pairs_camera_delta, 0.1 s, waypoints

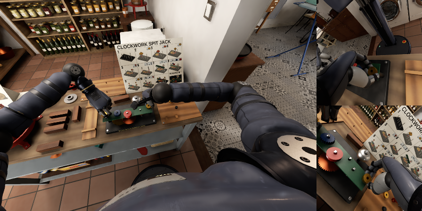R -49 0 591, 0 57 82, -49 -71 50, 12, tips 3 35 122, 24 63 125, 7 61 124, -10 43 56, -22 42 51. L -271 41 562, 1 57 82, -76 -53 37, 15, tips 29 -31 123, 23 -66 126, 5 -55 122, -10 -43 56, -22 -41 51. Base. Camera 1403, 0 -57 -82

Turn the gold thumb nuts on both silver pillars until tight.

R: position x=-1 y=+1 z=-3 rotation rx=-0.1 ry=+6.2 rz=+9.1 grip=-11 thumb thumb_x=+14 thumb_y=+17 thumb_z=-4 index index_x=-2 index_y=-9 index_z=-2 middle middle_x=-1 middle_y=-6 middle_z=-2 ring ring_x=+0 ring_y=+0 ring_z=+0 little little_x=+0 little_y=+0 little_z=+0 | L: position x=-3 y=+4 z=-3 rotation rx=-0.6 ry=+6.3 rz=+9.7 grip=-15 thumb thumb_x=-6 thumb_y=-26 thumb_z=-10 index index_x=-1 index_y=+18 index_z=-6 middle middle_x=+1 middle_y=+1 middle_z=-1 ring ring_x=+1 ring_y=+1 ring_z=+1 little little_x=+0 little_y=+0 little_z=+0 | base forward=+0 left=+0 turn_left=+0.0
